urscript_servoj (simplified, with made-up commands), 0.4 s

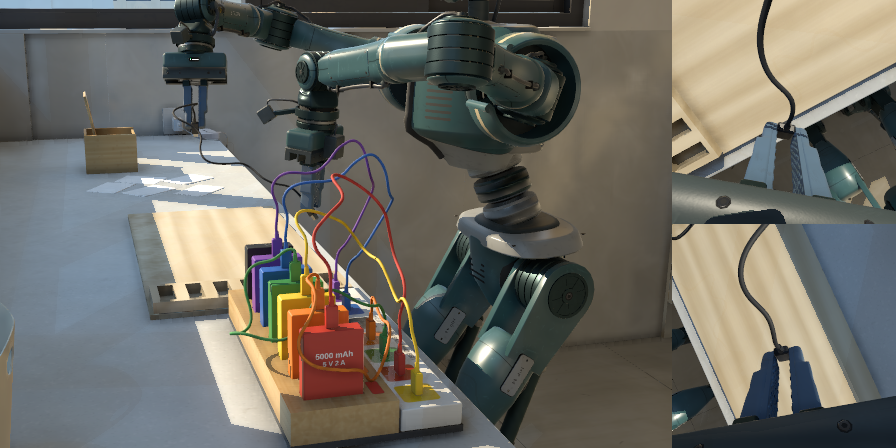R joints 108 34 -94 84 -67 78 -25, 530 -100 212, 9 34 -94, 97 -26 0, 12. L joints 109 44 -106 121 -81 77 30, 386 137 109, 5 -6 -100, -71 -71 0, 15. Torso joints 381. Base. Camera 794 1487 431, -31 -92 -25, -95 32 1
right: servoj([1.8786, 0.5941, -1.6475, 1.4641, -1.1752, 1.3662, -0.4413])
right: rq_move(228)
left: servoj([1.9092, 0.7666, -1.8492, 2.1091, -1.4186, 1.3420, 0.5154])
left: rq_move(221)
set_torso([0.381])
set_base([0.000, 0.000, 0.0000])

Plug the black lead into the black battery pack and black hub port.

right: rq_move(255)
left: servoj([1.9089, 0.7655, -1.8493, 2.1085, -1.4174, 1.3434, 0.5136])
left: rq_move(255)
set_base([0.000, 0.000, 0.0001])
